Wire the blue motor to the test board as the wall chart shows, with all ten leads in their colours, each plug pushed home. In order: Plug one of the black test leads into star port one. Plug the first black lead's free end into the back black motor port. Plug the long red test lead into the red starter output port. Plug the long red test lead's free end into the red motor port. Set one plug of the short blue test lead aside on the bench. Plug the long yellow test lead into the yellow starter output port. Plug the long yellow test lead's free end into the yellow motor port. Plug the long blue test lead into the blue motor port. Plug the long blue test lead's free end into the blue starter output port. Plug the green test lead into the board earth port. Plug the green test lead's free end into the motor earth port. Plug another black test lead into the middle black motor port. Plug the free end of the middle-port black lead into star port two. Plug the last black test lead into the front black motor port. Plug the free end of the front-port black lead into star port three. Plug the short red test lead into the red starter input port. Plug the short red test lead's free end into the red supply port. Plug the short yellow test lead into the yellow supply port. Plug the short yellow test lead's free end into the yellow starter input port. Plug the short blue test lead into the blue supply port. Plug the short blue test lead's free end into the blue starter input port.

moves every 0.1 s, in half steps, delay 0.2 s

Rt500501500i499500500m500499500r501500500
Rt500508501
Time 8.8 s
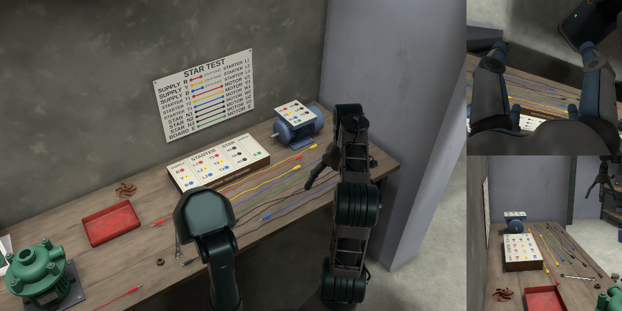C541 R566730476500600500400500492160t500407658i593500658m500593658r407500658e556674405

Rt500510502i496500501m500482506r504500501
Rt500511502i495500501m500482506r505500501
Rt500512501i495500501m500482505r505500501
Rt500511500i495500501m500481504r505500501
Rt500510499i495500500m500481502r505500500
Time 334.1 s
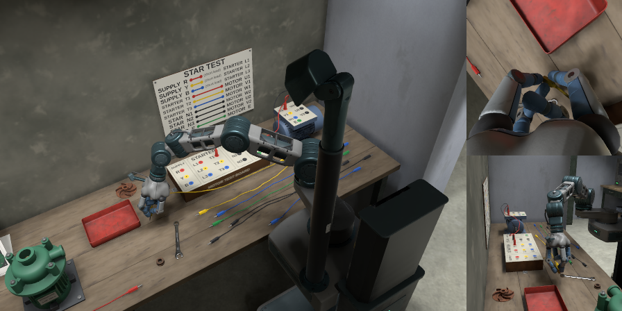C541 R402787502472594479575534556000t500483658i523500661m500477598r502500645e488704511

R503436505516488506500
R526422522518486507500e544460495
R544418534517486504500e558458502
R553416539517486504500
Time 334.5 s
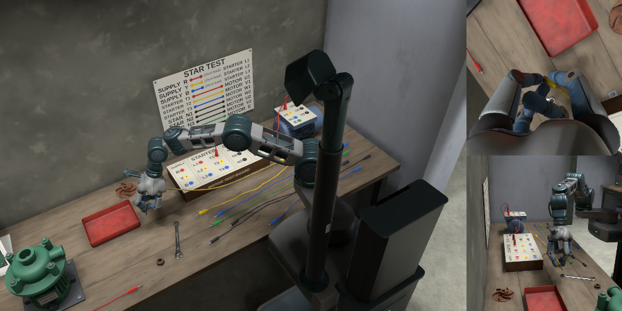C541 R401777502470594486569531566000t500483658i523500661m500477598r502500645e489700508

R553416539517486504500
R556420542516486503500
R558426549516486503500
R563438558519486503500
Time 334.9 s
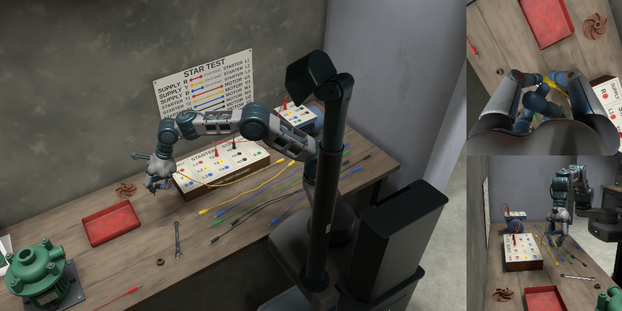C541 R412759511467594495560525576000t500483658i523500661m500477598r502500645e503690509

R567450564519484503500
R569464570517486501500
R569476576517486501500
R570484579518486500500e563486511
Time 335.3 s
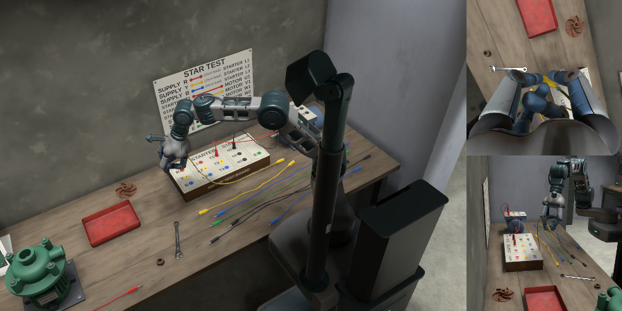C541 R426746523465593503550516585000t500483658i523500661m500477598r502500645e518681510

R570488579518488500500
R570492579517488501500
R570498579517486501500
R572510576518486500500
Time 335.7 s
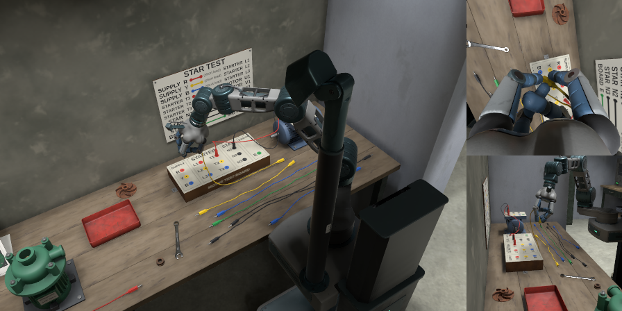C541 R441743541463592512542505591000t500483658i523500661m500477598r502500645e532677512

R573524572520486498500
R571540565520486498500
R568556559518488500500
R563568550518488500500
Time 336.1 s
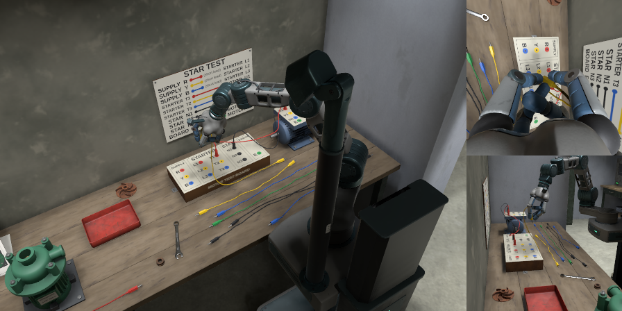C541 R456746557461590520532492595000t500483658i523500661m500477598r502500645e544674514

R561576543517488498500e530512502
R559580539517488498500e523520504
R556578536518488500500
R544572529518488500500
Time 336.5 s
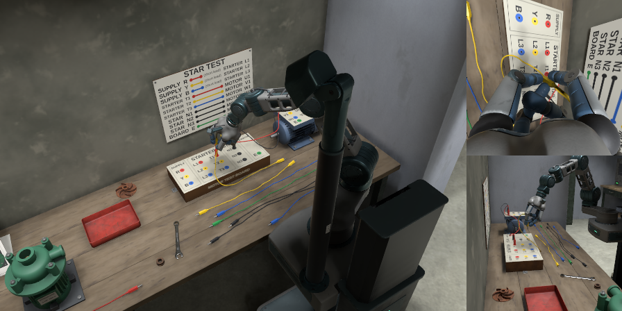C541 R469761567460587528523480595000t500483658i523500661m500477598r502500645e552675515

R529566519517488498500
R512548507514490499500
R504528501510494498500
R502512501
